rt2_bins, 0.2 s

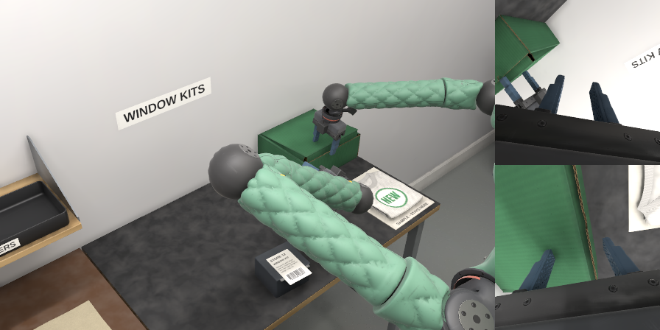R 884 -217 131, 16 0 -99, -99 -1 -16, 74. L 738 -3 210, 99 -10 -13, 16 65 74, 40. Base. Camera -202 983 1223, 63 -50 -59, -63 -78 -2

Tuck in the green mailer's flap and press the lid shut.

0 128 128 126 128 131 128 84 128 128 128 128 128 128 163 128 128 128
